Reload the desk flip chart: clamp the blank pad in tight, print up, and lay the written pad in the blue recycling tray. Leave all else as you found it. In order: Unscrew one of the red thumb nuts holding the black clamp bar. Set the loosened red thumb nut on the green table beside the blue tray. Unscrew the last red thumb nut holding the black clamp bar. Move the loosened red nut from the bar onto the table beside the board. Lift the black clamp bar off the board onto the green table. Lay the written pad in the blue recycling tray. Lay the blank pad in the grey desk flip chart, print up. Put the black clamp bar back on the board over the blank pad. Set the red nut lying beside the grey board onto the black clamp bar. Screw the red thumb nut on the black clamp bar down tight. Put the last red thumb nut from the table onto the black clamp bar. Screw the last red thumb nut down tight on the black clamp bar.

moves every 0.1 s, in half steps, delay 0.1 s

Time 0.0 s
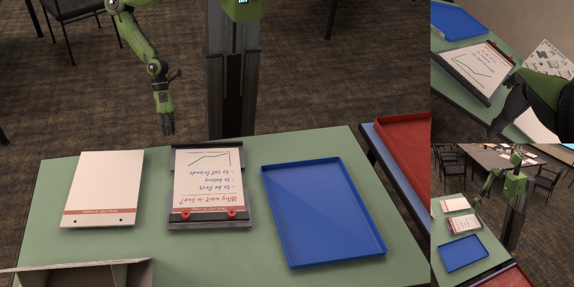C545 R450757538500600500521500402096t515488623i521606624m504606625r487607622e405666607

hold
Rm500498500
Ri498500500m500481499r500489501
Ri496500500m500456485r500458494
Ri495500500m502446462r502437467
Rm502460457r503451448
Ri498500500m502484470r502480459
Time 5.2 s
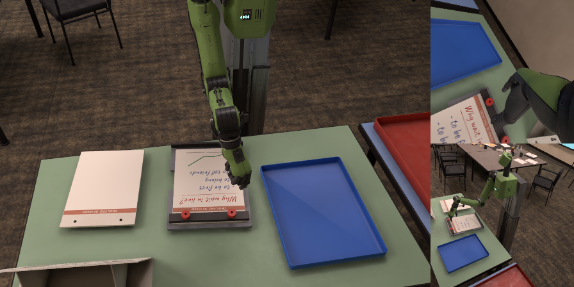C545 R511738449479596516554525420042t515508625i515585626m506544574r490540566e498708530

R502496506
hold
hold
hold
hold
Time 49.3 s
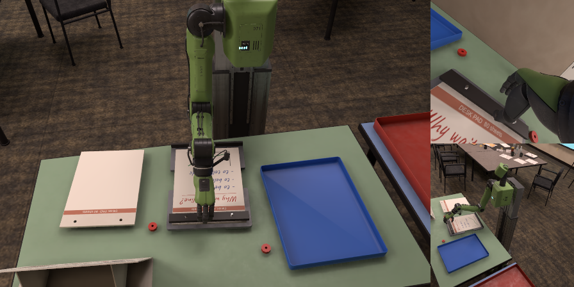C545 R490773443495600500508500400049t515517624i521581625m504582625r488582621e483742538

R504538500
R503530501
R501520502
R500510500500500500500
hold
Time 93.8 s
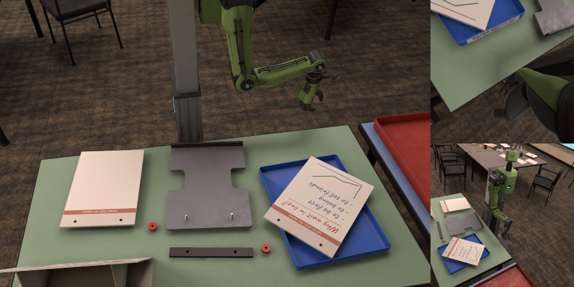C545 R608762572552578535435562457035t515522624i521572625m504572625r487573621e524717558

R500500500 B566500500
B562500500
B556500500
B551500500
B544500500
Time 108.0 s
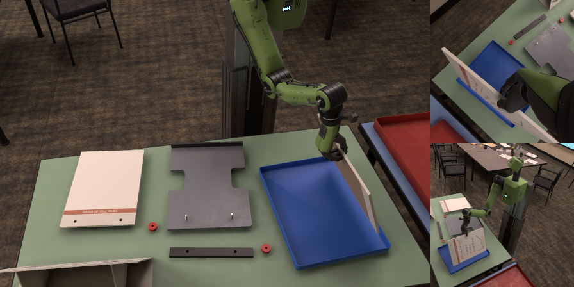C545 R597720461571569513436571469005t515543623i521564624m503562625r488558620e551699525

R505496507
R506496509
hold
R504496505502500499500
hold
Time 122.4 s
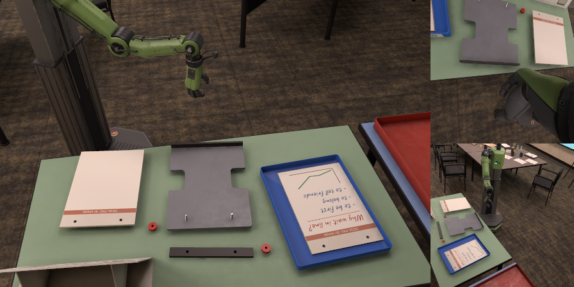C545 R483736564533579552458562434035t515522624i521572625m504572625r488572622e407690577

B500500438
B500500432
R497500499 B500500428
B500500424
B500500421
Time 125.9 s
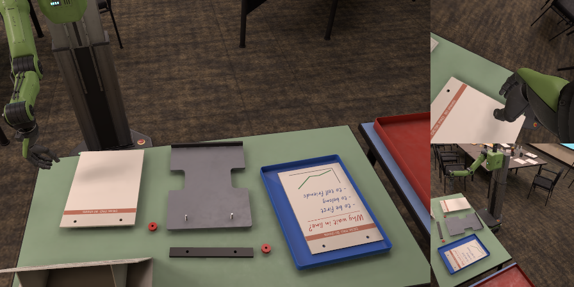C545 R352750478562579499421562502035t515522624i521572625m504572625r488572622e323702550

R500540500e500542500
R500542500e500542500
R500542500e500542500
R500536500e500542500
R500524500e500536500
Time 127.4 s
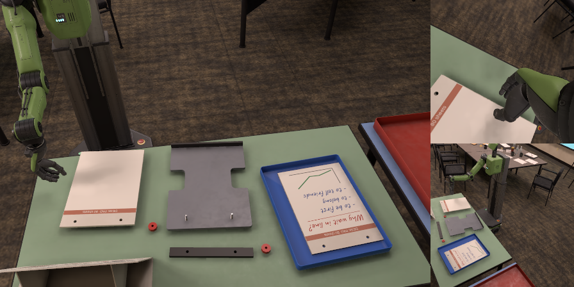C545 R353768478562578499422562502035t515522624i521572625m504572625r488572622e323718550

R517560506
R519550505499502498500
R525538503499502498500
R529524502499500496500
R532512500499500496500
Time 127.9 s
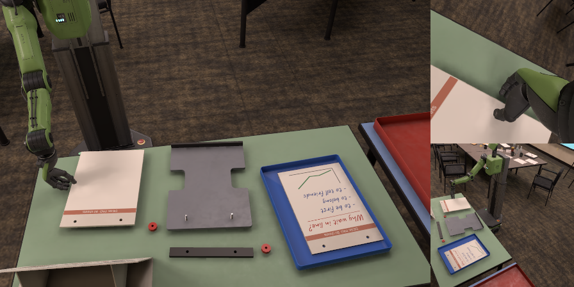C545 R358782480564577498423564503035t515522624i521572625m504572625r488572622e326717551

R530506501501500497500
R526502500501500497500
R518500502
R509500501
hold
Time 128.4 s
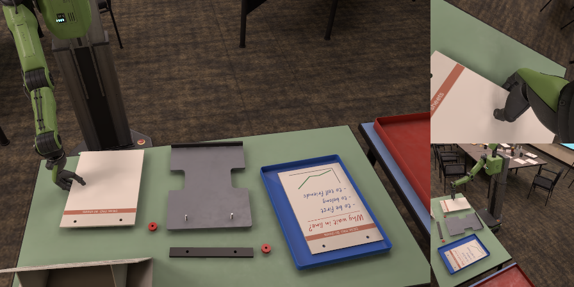C545 R366784480566575498425566503036t515522624i521573625m504572625r488572622e329714549

hold
Rt500504500i501500500m500495500r500495500
hold
Rm500495500r500500499
R500498500t500503500m500495500r500501500
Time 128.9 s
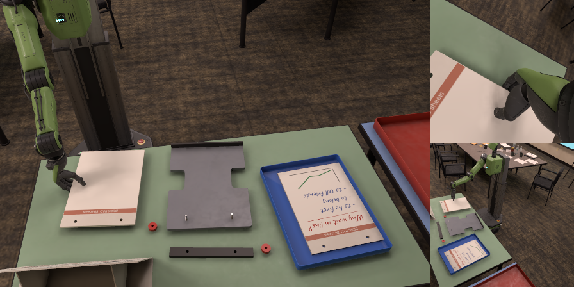C545 R366784480566575498425566503030t515525624i522574625m504567625r488571622e330714549

Ri499500500m500495500r500501500
Rt500503501m499500500
Rt500503500m500501499
Rt500504500
Rt499504500
hold
Rt500503500
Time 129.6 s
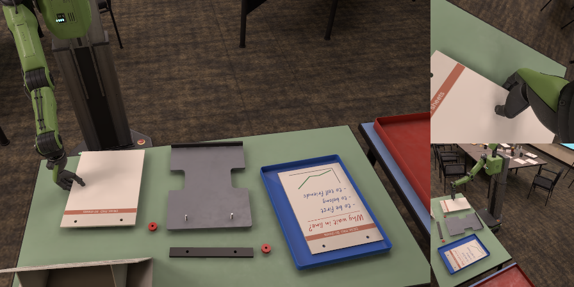C545 R366784480566575498425566503024t515532624i521574625m504567625r488572622e330714549

Rt500504500
Rt500504500
Rt500504500
Rt500503499i500498500m500499500r500499500
Rt501510496i500493499m500497499r500498499
Rt502516493i500489498m500494498r500496499
R500500500t502516494i500489498m500494498
R500500500500500500500m500494498
Rr500497499
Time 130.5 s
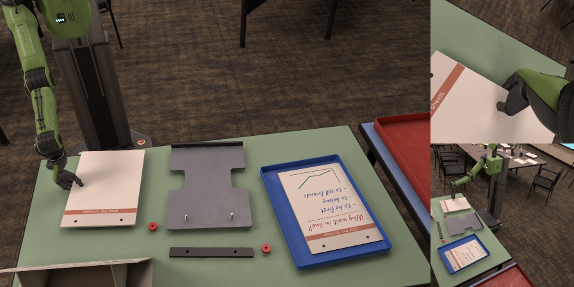C545 R366784480566575498425566503015t515539623i521571625m504566625r487571621e330714549

hold
hold
hold
R494494496
R496486495498500501500
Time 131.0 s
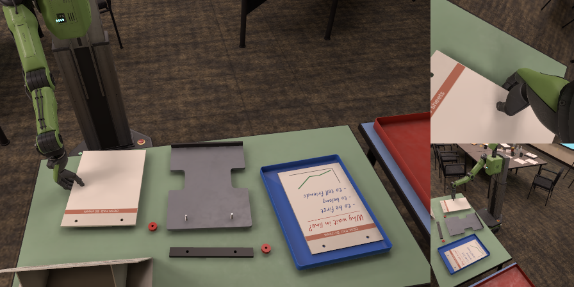C545 R367783480567575497426567503014t515538623i521571625m504565625r487570621e330715550

R499472496495498498500
R501460497495498498500t501513495i500491498m500494498
R506450498494498496500
R510444498491496495500t500509496m500492497r500498500
R517440500491494495500t500508497r500499500
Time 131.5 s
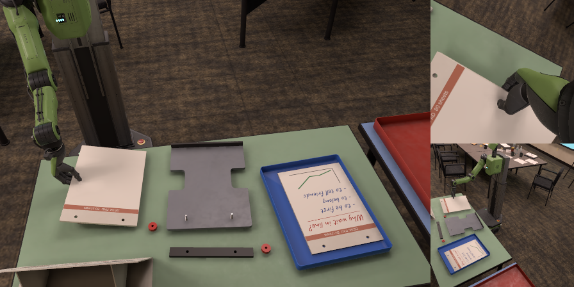C545 R368773480569572495428569498006t516544621i521566624m504564625r487568621e330719553

R522440500493494494500m501492497
R528442500493494494500r500499500
R530446501493494494500
R527454502496494495500i499495499m500492497
R522468502499496496500
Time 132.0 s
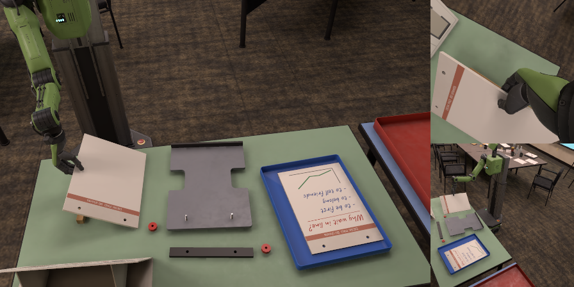C545 R375758480573568494432572490004t515545621i521565624m505563624r487566621e333719555

R512482502499498498500
Rt500508497i500496499
R501498502
hold
R503498501t501512495i500494498m500491496r500499500
R509492501500498500500t501516493i500491497m500490495r500498500
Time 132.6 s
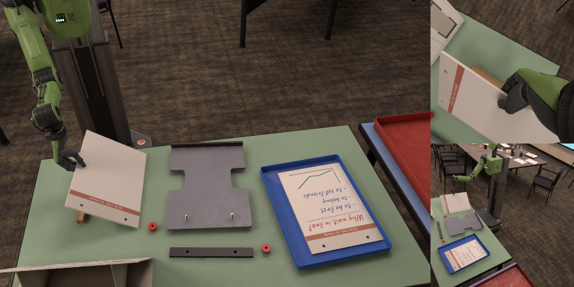C545 R377755480574567495433573488003t515545622i521564624m504562624r487566621e334718555

R515484500t502517492m501489495
R526474500501498497500i500490497m501489495r500498500
R537462502500496496500
R545458504500496496500r500498500
R548458502500496496500t501517492
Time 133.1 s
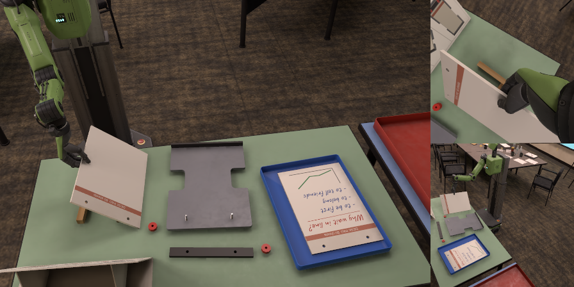C545 R383749480575566497435575487003t516545622i521563624m504562624r488563621e337715554

R551460504502496495500
R551460504503496497500r500498500
R543456505501496497500
R532446505
R519432503t501521490i500493498r500498500
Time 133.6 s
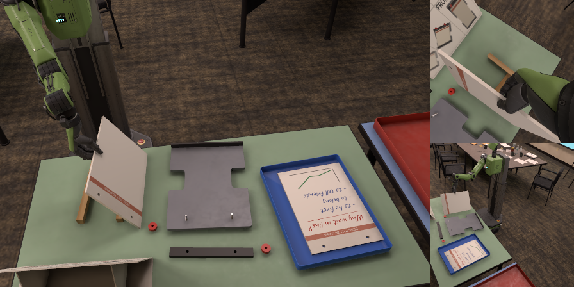C545 R396738480577564500437576486004t515542623i521562623m504561624r488561621e344706550

R510416503
R503414501499504498500
R497426499499508498500m500488495r500498500
R487454488499518498500
R478478476500526496500
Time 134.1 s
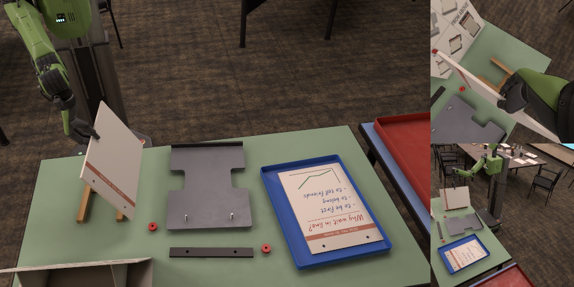C545 R397718478577564496436576488005t515542623i521562623m504562624r487559621e347697546

R471494471500532496500
R468500468500534494500
R467502466497534493500
R466504468497534493500
R467504470499534492500
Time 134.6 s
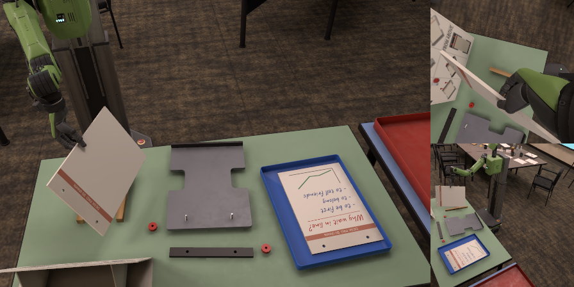C545 R388718467574561472438578507005t515542623i521562623m503562624r487559621e343696543

R467502472500532494500
R475500480500522494500
R485496489498514494500
R495496498
hold
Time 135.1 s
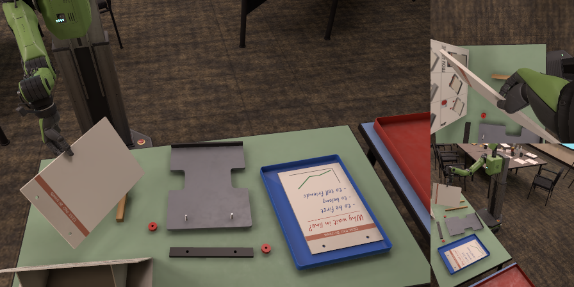C545 R380719460568559456444580520005t515542623i521563623m503562624r487559621e339696541

R502496506499500498500
hold
Ri499493498r501498499
B503500507
B508500519
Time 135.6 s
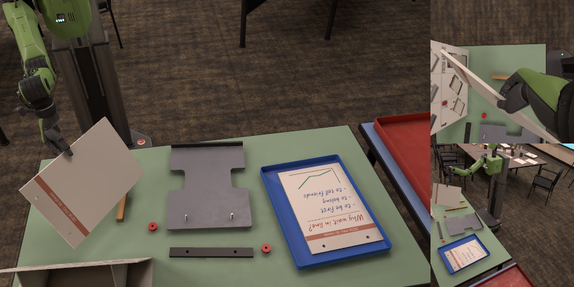C545 R380719460568559456444580520005t515542623i520563623m503562624r488559621e339696541

R508498503t500521490r500497499 B513500534
B518501546
B522501557
R507498506r500499500 B525502565
B527502571
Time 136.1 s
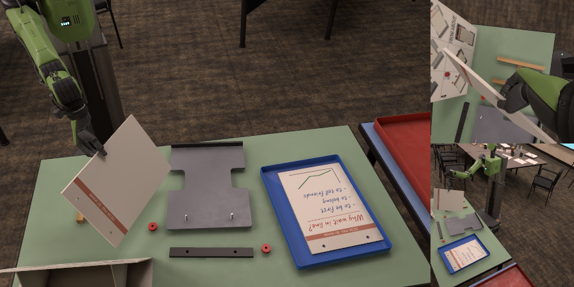C545 R412719460574559467441580511005t515542623i520563623m503562624r488557620e355696534

B529502573
B529502572
B528502570
R500496506499500496500 B526502565
B523501558
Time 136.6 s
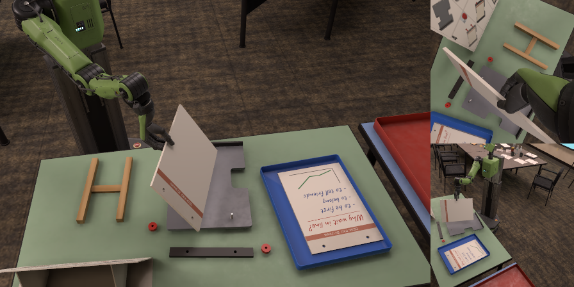C545 R464719472580559489441580494005t515542623i520563623m503562624r488558621e389696528

B519501547
R495494504 B514501536
B509500523
R494494502 B504500509
hold
